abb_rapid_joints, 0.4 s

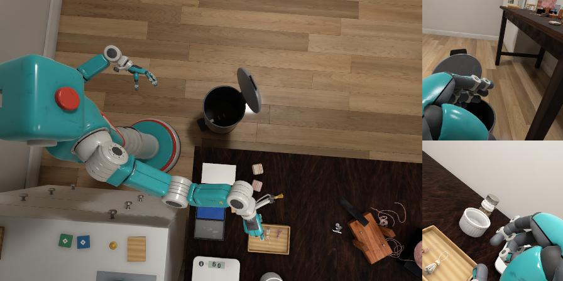R joints 31 54 29 76 -21 -91 78, 247 -580 928, 18 -47 -87, -57 -77 30, 12, tips 11 15 72, 11 46 73, 4 29 49, -7 26 44, -14 25 40. L joints -3 21 -1 101 88 -71 -14, 254 64 739, -38 -79 -48, -89 45 -4, 63, tips 10 8 81, 14 -69 82, 3 -70 83, -8 -70 80, -19 -69 68. Torso joints 275. Camera 262 -323 1639, 5 6 -100, 76 -65 0
T_ROB_R: MoveAbsJ [31.0,53.6,29.3,76.3,-20.5,-91.5,78.2], vmax, fine, tool0;
T_ROB_R: g_MoveTo 12.1;
T_ROB_R: Set_thumb [10.8,15.5,71.9];
T_ROB_R: Set_index [10.9,46.3,73.0];
T_ROB_R: Set_middle [4.3,28.7,48.8];
T_ROB_R: Set_ring [-6.5,26.5,43.5];
T_ROB_R: Set_little [-14.2,25.4,39.7];
T_ROB_L: MoveAbsJ [-3.3,20.5,-1.5,100.6,88.0,-71.3,-14.1], vmax, fine, tool0;
T_ROB_L: g_MoveTo 63.4;
T_ROB_L: Set_thumb [9.9,7.6,81.4];
T_ROB_L: Set_index [13.9,-69.4,82.1];
T_ROB_L: Set_middle [2.6,-69.7,82.7];
T_ROB_L: Set_ring [-8.3,-70.2,80.2];
T_ROB_L: Set_little [-18.6,-68.6,67.6];
Set_torso [275.4];

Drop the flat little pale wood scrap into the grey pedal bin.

T_ROB_R: MoveAbsJ [32.1,52.3,32.2,78.1,-22.1,-91.6,75.6], vmax, fine, tool0;
T_ROB_R: g_MoveTo 11.6;
T_ROB_R: Set_thumb [10.4,15.9,72.2];
T_ROB_R: Set_index [10.3,46.1,73.1];
T_ROB_R: Set_middle [4.3,28.8,49.6];
T_ROB_R: Set_ring [-6.4,26.6,44.0];
T_ROB_R: Set_little [-14.6,25.5,39.5];
T_ROB_L: MoveAbsJ [-3.3,21.7,-2.0,102.6,88.8,-70.1,-13.4], vmax, fine, tool0;
Set_torso [233.9];
